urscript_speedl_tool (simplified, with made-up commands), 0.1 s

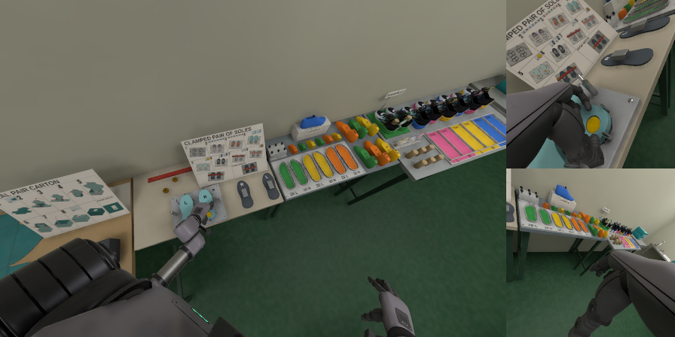R 388 698 -144, 0 100 0, 53 0 85, 96, tips 15 -12 123, 26 105 124, 5 106 125, -16 106 122, -40 102 103. L -236 911 176, 0 100 0, -19 0 -98, 26, tips 16 -18 109, 24 -76 110, 5 -43 72, -11 -41 62, -27 -39 56. Base. Head 32 64. Camera 949, 0 90 44, 100 0 0

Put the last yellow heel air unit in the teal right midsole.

right: speedl(in_tool([0.000, 0.000, 0.000, 0.00, 0.00, 0.00]), a=5)
right: rq_move(0)
right: set_thumb([0.000, 0.000, 0.000])
right: set_index([0.000, 0.000, 0.000])
right: set_middle([0.000, 0.000, 0.000])
right: set_ring([0.000, 0.000, 0.000])
right: set_little([0.000, 0.000, 0.000])
left: speedl(in_tool([0.004, 0.020, -0.032, 0.01, 0.00, 0.35]), a=5)
left: rq_move(184)
left: set_thumb([0.000, 0.000, 0.000])
left: set_index([0.000, 0.000, 0.000])
left: set_middle([0.000, 0.000, 0.000])
left: set_ring([0.000, 0.000, 0.000])
left: set_little([0.000, 0.000, 0.000])
set_base([0.000, 0.000, 0.00])
set_head([0.00, 0.00])
